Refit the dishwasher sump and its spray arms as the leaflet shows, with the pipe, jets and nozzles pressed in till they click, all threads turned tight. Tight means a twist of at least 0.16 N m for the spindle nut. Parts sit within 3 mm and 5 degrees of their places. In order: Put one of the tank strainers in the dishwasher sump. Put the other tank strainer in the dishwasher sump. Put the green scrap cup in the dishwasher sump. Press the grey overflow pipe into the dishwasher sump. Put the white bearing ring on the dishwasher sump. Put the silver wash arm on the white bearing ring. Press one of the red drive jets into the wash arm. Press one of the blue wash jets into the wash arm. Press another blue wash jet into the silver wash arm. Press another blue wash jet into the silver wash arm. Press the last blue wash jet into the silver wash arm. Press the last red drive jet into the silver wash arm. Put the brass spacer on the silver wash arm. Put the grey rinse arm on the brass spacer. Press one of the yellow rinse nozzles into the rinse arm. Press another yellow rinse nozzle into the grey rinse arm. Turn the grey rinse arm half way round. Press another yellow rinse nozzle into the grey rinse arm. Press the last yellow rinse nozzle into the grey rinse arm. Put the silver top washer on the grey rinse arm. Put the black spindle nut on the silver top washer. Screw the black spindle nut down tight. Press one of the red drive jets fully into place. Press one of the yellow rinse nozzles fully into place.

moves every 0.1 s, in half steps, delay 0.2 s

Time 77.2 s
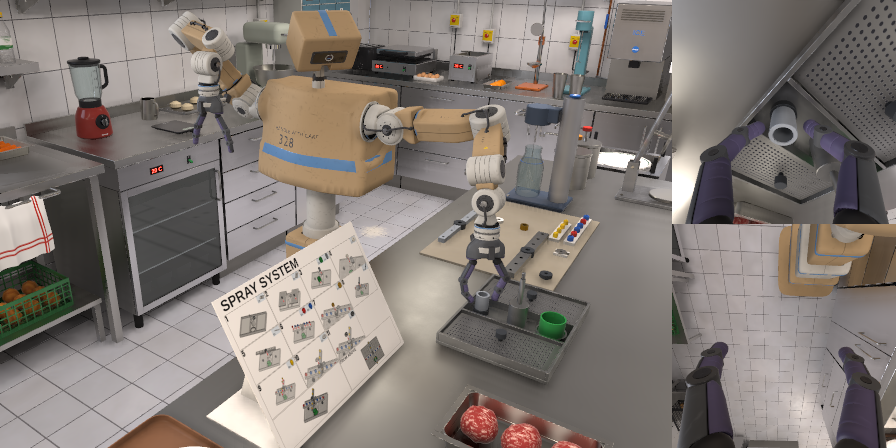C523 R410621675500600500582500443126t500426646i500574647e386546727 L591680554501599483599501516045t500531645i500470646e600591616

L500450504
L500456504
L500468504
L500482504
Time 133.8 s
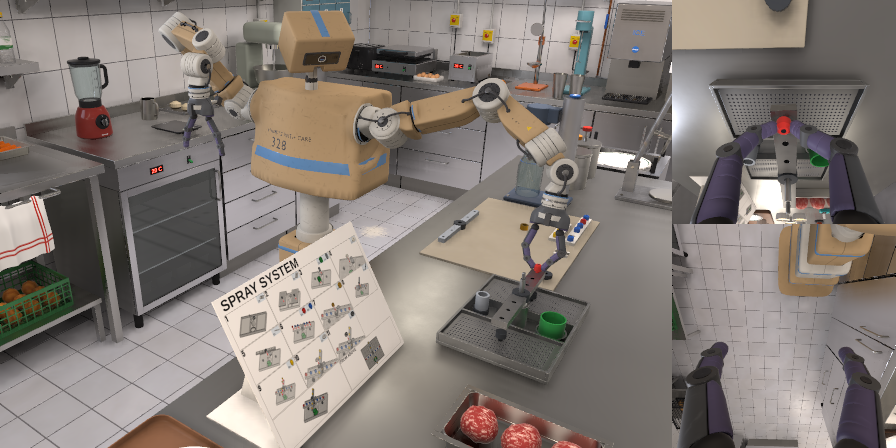C523 R405621666500600500583500444126t500426646i500574647e381546717 L629667572484596479584502445012t500514645i500486646e604577630

L497514501
L496516498
hold
L497510501
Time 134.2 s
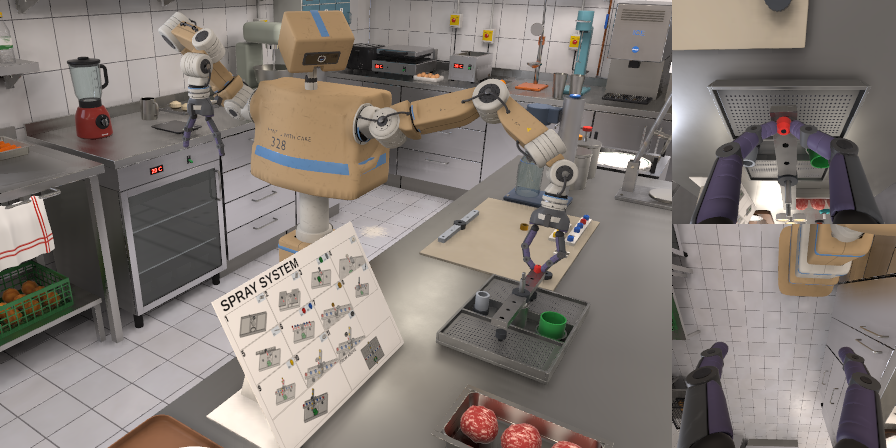C523 R405622666500600500583500443126t500426646i500574647e381546717 L629669572484596479584502445012t500514645i500486646e604578629

L497510501
hold
hold
L500498500500500500500
L503488499
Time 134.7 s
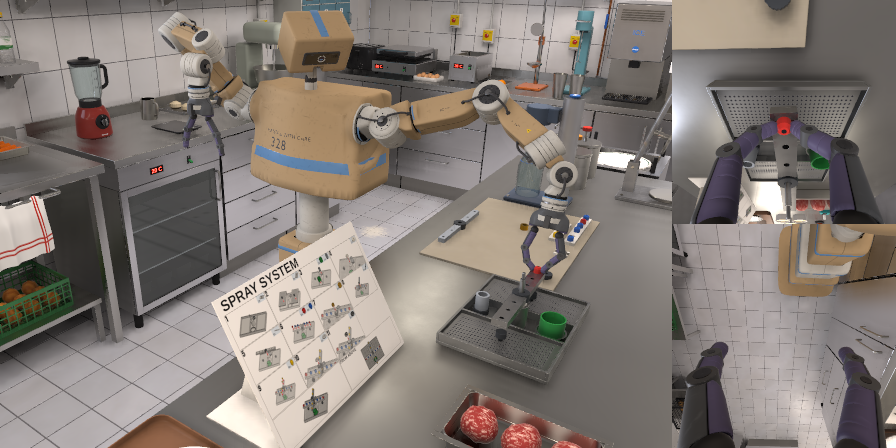C523 R405622666500600500583500443126t500426646i500574647e381546717 L629669572484596478584502445012t500514645i500486646e604579629

L504484495508500492500
L502482494513500484500
L498488499513500486500
hold
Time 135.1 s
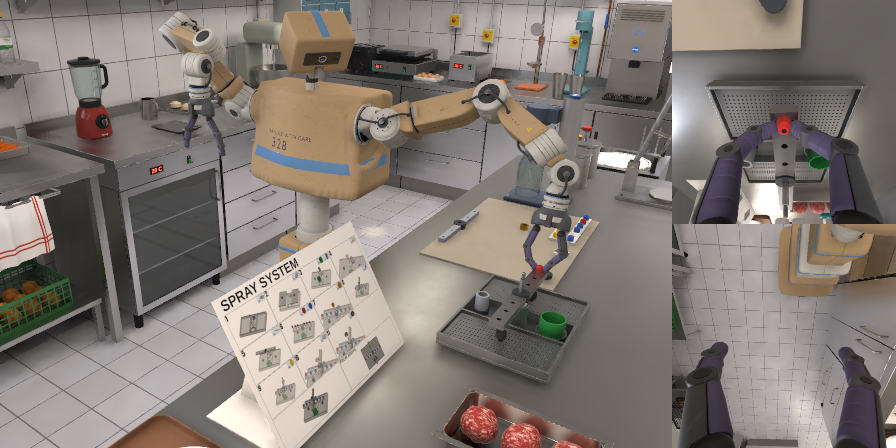C523 R405621666500600500582500443126t500426646i500574647e381546717 L630667571487598482584501445012t500514645i500486646e603577628

hold
hold
hold
hold
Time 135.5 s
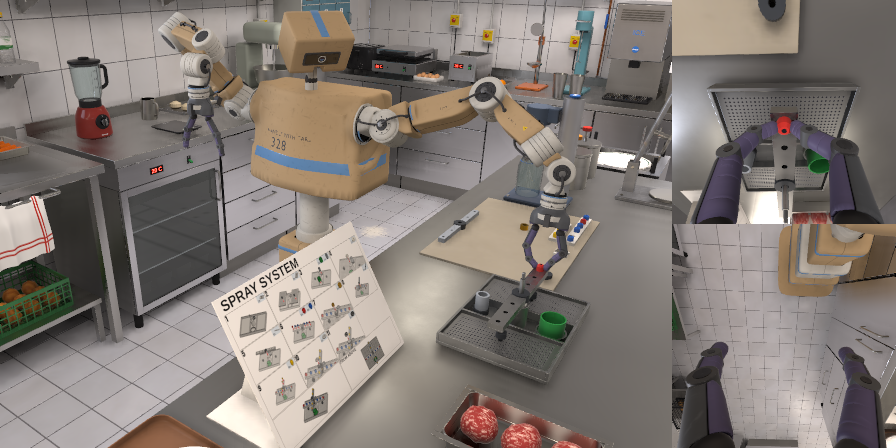C523 R405621666500600500582500443126t500426646i500574647e381546718 L630667571492599486584499445012t500514645i500486646e601575624

Lt500487495i500521490
Lt500500501i500501500
Lt500502500i500498500
L499496502t500504499i500496500
Lt500507499i500492499
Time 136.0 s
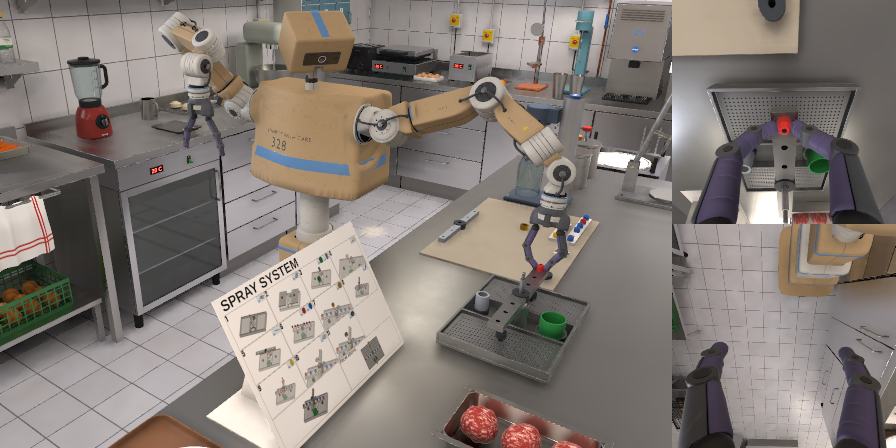C523 R405621666500600500582500443126t500426646i500574647e381546718 L630667571492599486584499445013t500516646i500486646e601575624

Lt500508500i500491500
Lt500504501i500494501
hold
hold
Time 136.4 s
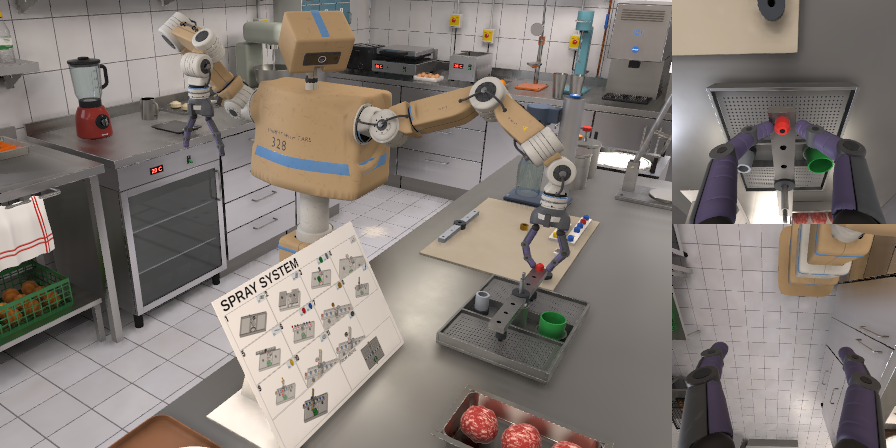C523 R405621666500600500582500443126t500426646i500574647e381546718 L630666571492599486584499445027t500523645i500479646e601575624

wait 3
L498488504
L498470504
L507466518500508500500
L524476545501524498500
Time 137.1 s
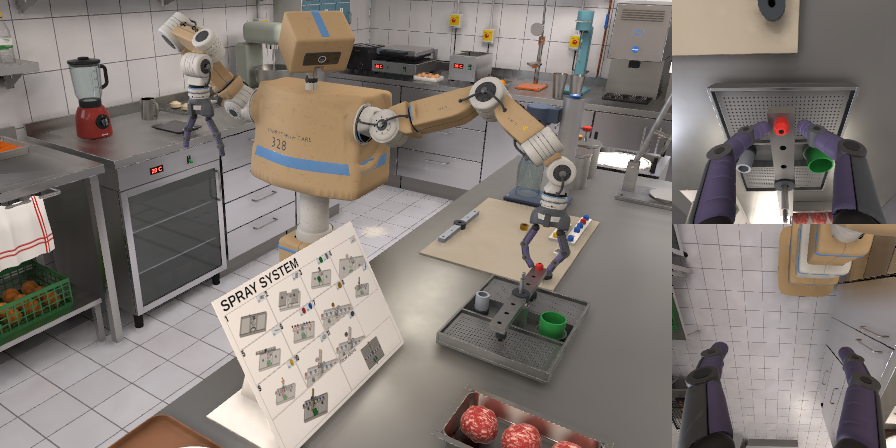C523 R405621666500600500583500443126t500426646i500574647e381546718 L630666571492599486584499445031t500524646i500476647e600575624

L540500569502538496500
L551526585504548495500
L552540587504552495500
L547540579504548495500
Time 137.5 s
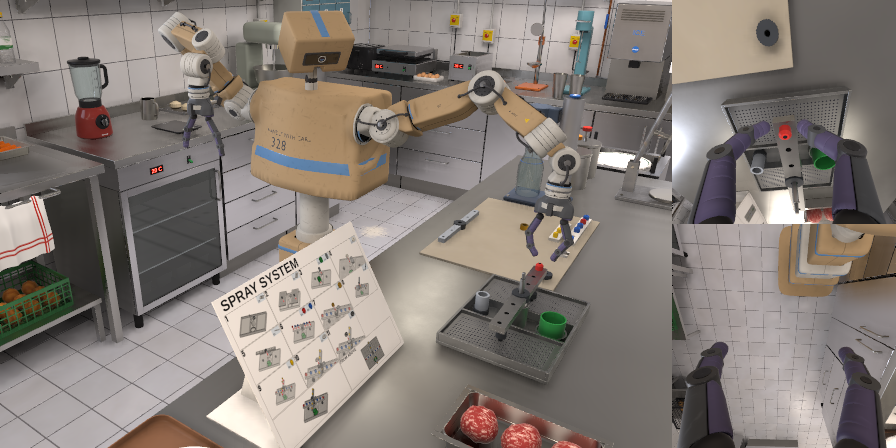C523 R405622666500600500583500443126t500426646i500574647e381546718 L634662578491599488574498433031t500524646i500476647e600572628

L534530562503536497500
L524518545503524499500
L514510528501514498500
L505502513501506498500
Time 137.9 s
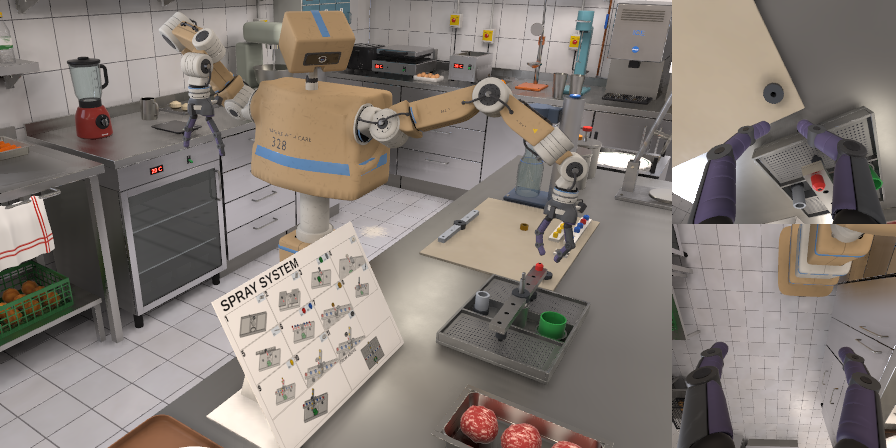C523 R405621666500600500583500443126t500426646i500574647e381546718 L644671594491599494548499412031t500524646i500476647e603576630

hold
hold
hold
B498500500
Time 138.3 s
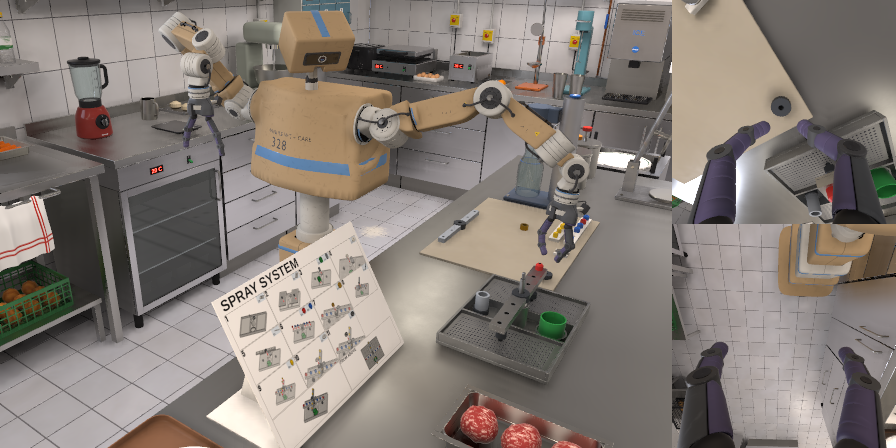C523 R405622666500600500582500443126t500426646i500574647e381546718 L646672598491599495542500409031t500524646i500476647e604577631

B489500500
B476500500
B464500500
B453500500
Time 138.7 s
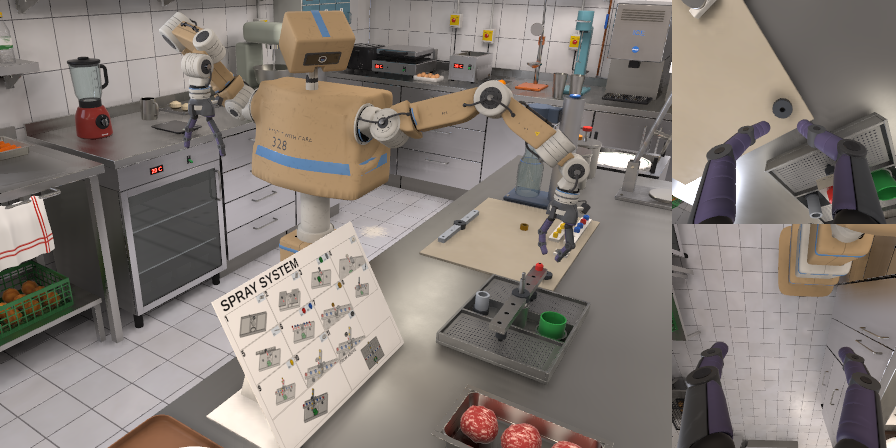C523 R406622668500600501583500443126t500426646i500574647e382546719 L647672599491599496542500409031t500524646i500476647e605577632

B445500500
B438500500
B435500500
B433500500
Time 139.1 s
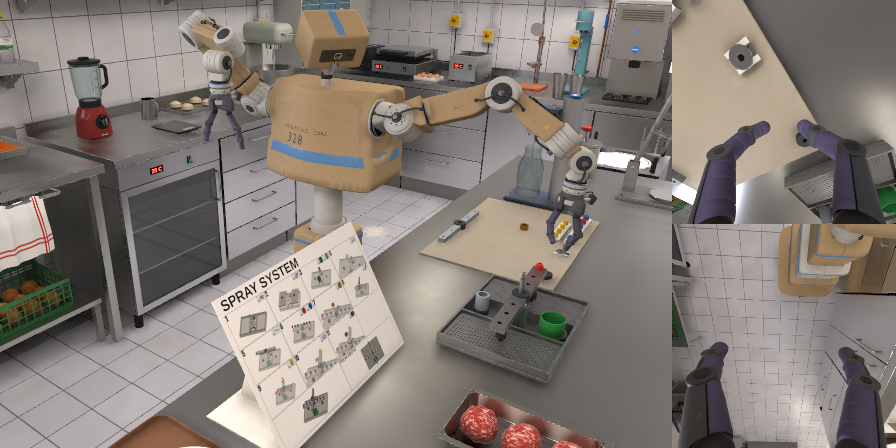C523 R418621686500600500583500444126t500426646i500574647e393545735 L660672618491599495543500409031t500524646i500476647e616577648

B435499500
B440499500
B447500500
B456500500
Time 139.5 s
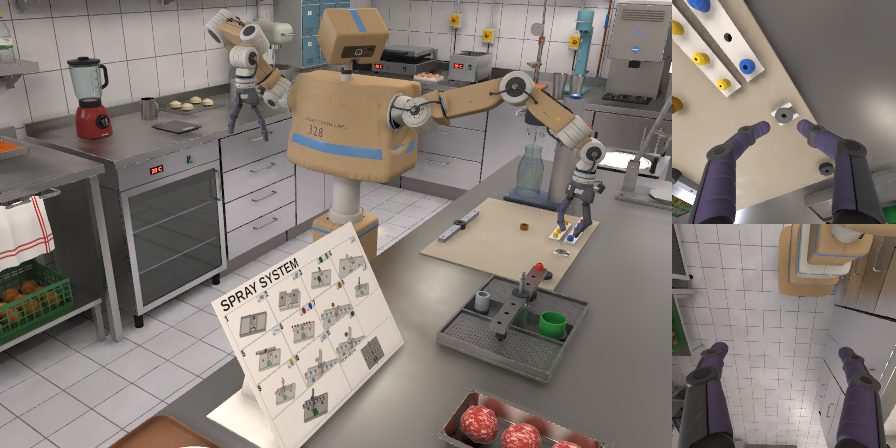C523 R434621709500600500582500443126t500426646i500574647e408546757 L675672640491599495542500409031t500524646i500476647e631577670

B467500500
B480500500
hold
hold
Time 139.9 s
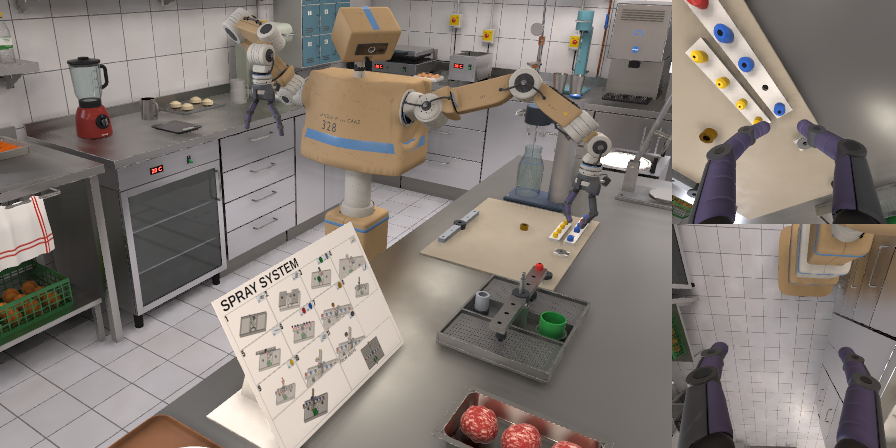C523 R444621723500600500583500443126t500426646i500574647e419546773 L685672654490599495542500409031t500524646i500476647e641577686

hold
hold
hold
L496510505
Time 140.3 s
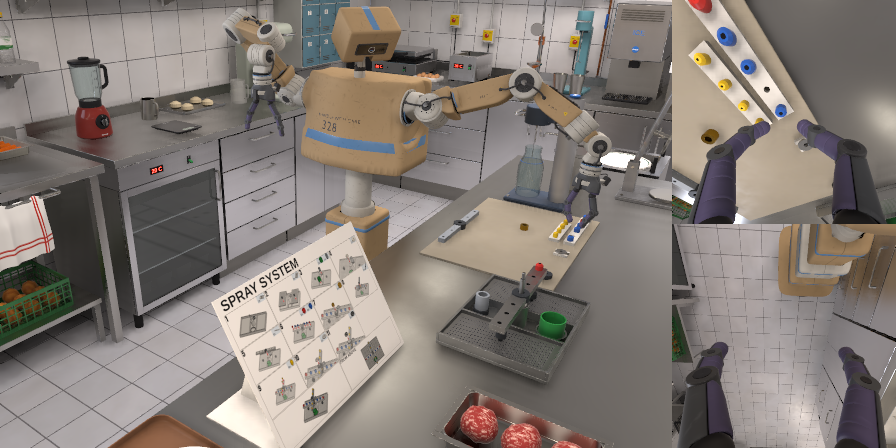C523 R443622723500600500582500443126t500426646i500574647e420546774 L685672654491599495542500409031t500524646i500476647e643577687

L488522502
L485532500
L488536502
L493530501
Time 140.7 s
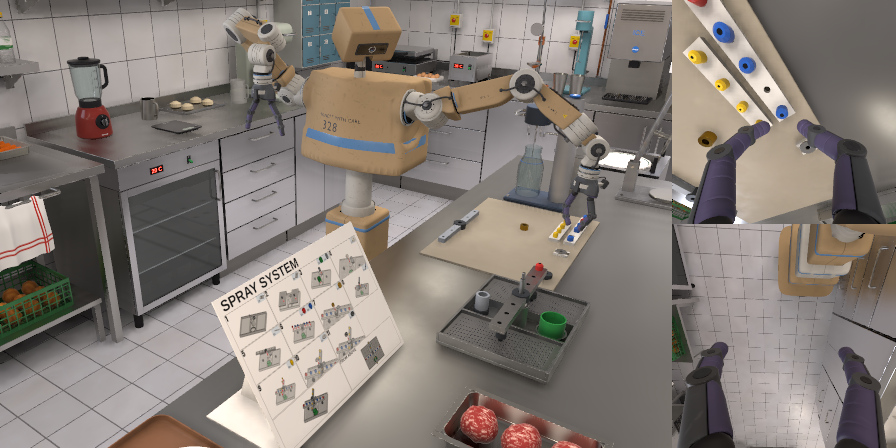C523 R443621723500600500582500443126t500426646i500574647e420546774 L684676654491599495542500409031t500524646i500476647e643578687

L497524503
L498518504
L498516504
L499508502
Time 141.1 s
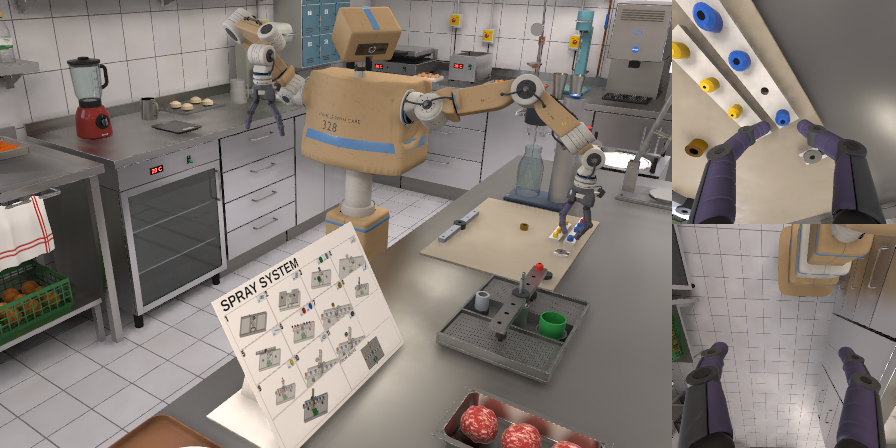C523 R443621723500600500582500443126t500426646i500574647e420546774 L682683654491599495542500409031t500524646i500476647e644582687

hold
hold
hold
hold
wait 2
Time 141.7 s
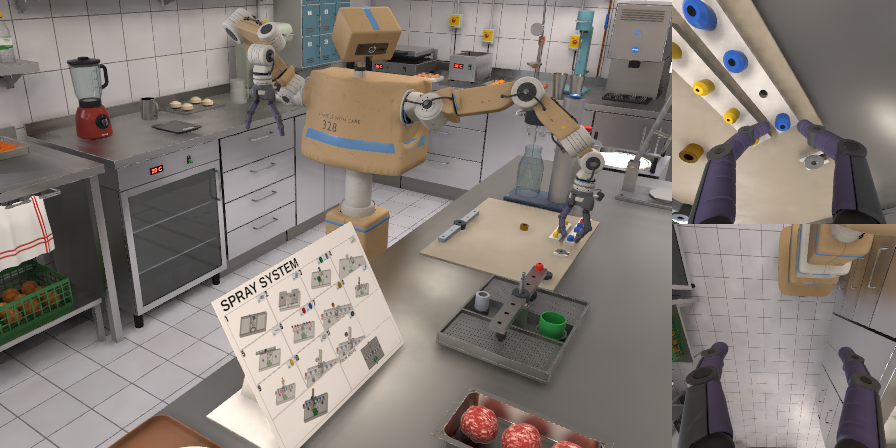C523 R443622723500600500582500443126t500426646i500574647e420546774 L682685654491599495542500409031t500524646i500476647e644583686

L500498504
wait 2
L499496502
hold
Lt500495500i500506499
L500496504501500498500
L501496507t500495500i500506500
Lt500495500i500505500
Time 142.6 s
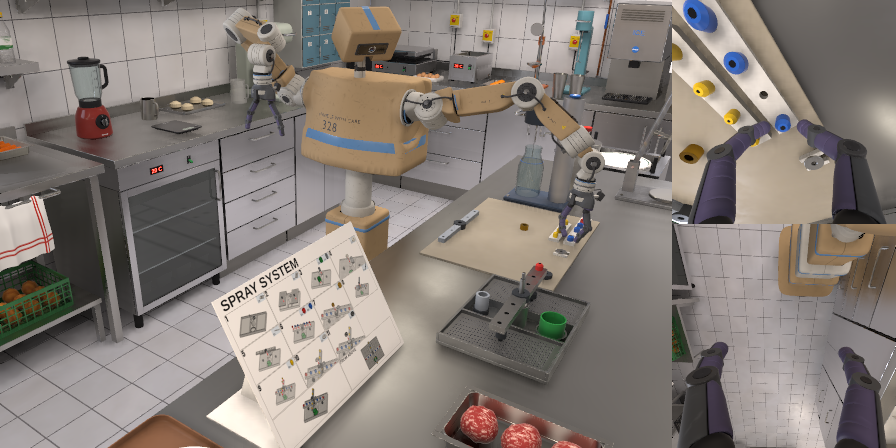C523 R443622723500600500582500443126t500426646i500574647e420546774 L683685654491599495542500409029t500523646i500477647e644583686

L502498505t500495500i500504500
Lt500495500i500505500
Lt500499500i500502500
Lt500492497i500513495
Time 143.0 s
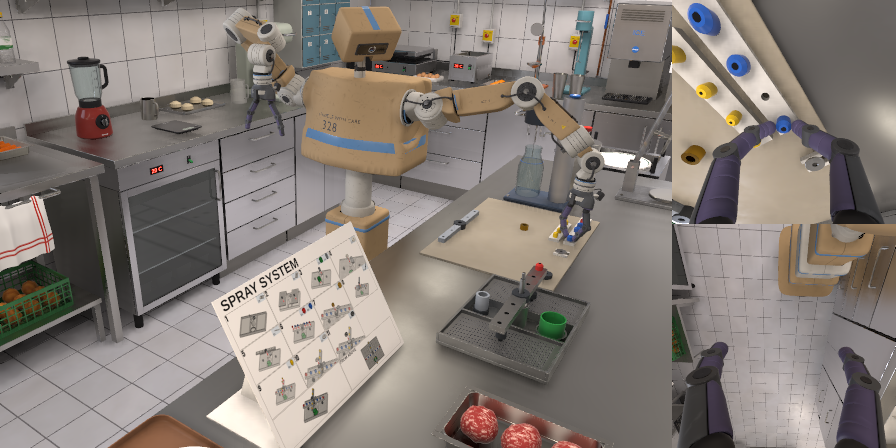C523 R443622723500600500582500443126t500426646i500574647e420546774 L683685655491600496542500409017t500516646i500483647e644583686

Lt500484492i500524488
Lt500479489i500530483
L499496502i500529485
L499492502t500480490i500530484
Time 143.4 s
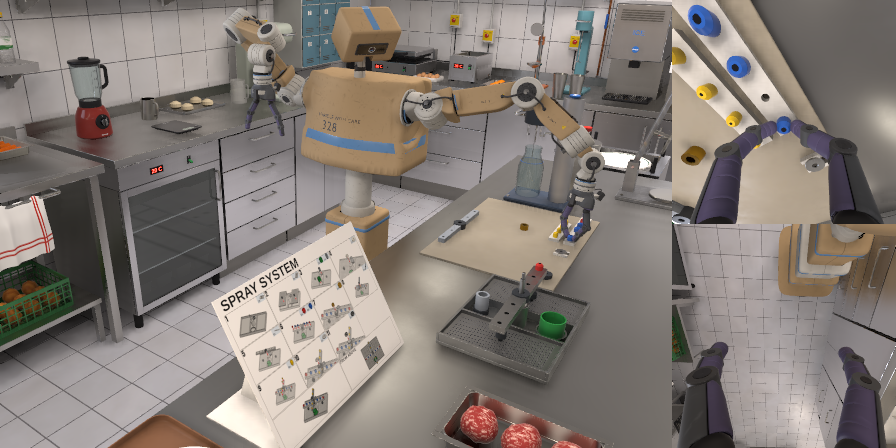C523 R443622723500600500582500443126t500426646i500574647e420546774 L683685655491600496542500409013t500515646i500485646e644583686

L498488504
L498482504
L499476502
L496466498500498500500
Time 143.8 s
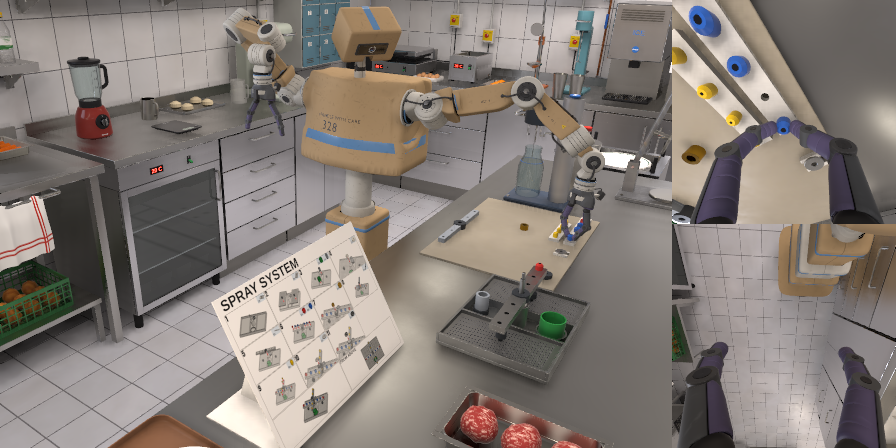C523 R443622723500600500582500443126t500426646i500574647e420546774 L683684655491600496542500409012t500514645i500485646e644583686

L492454492501494498500
L481438468504484495500
L466428442510472491500
L456422420514460488500
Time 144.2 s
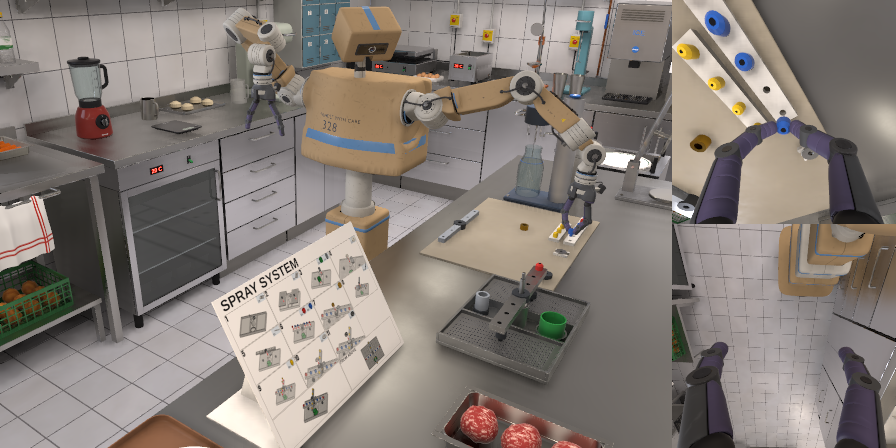C523 R443621723500600500582500443126t500426646i500574647e420546774 L683677654492600496544500410012t500514645i500485646e643578687

L451422410514456487500
L452426414513458486500
L458438426510462487500
L469452445507472490500
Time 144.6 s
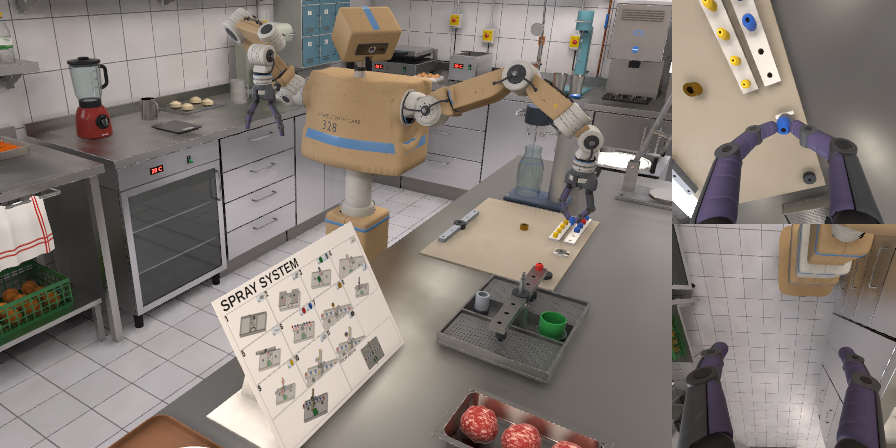C523 R443622723500600500582500443126t500426646i500574647e420546774 L675662638501600504566502425012t500514645i500485646e634570676

L477468466502482494500
L488482486501492498500
hold
hold
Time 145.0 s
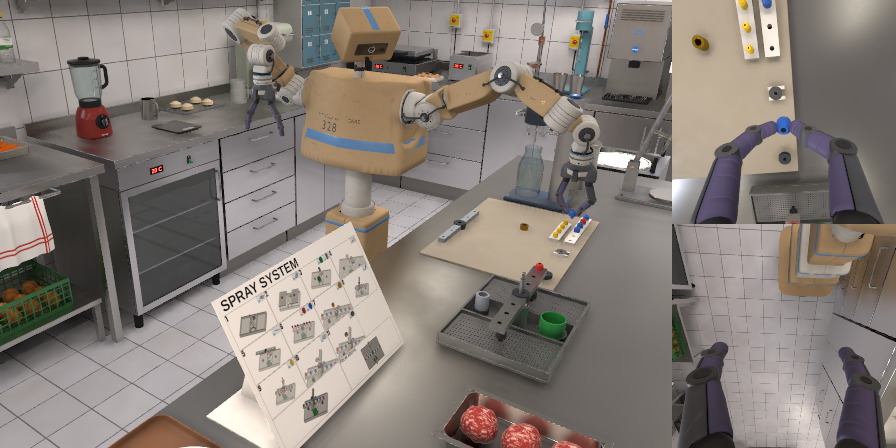C523 R443622723500600500583500444126t500426646i500574647e420546775 L668652626508599510580500440012t500514645i500485646e624569665

hold
B501500500
B505500500
B512500500
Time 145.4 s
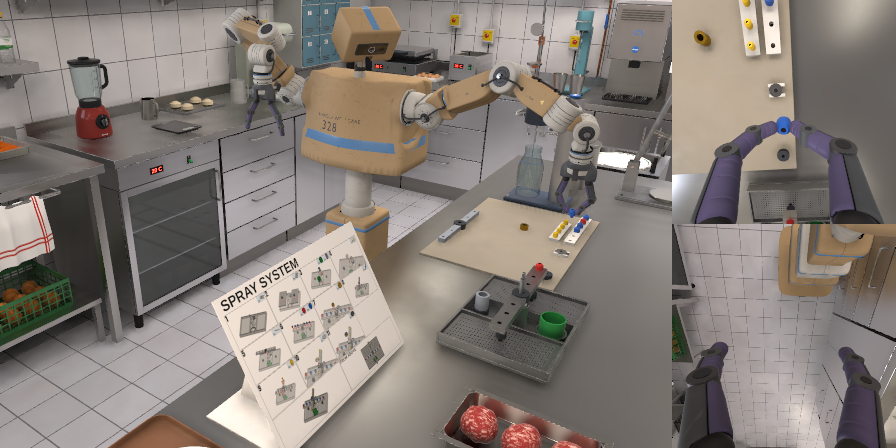C523 R443621723500600500582500443126t500426646i500574647e420546775 L667651625508599510581500441012t500514645i500485646e623569664

B518500501
B524500501
B531500500
B535500500
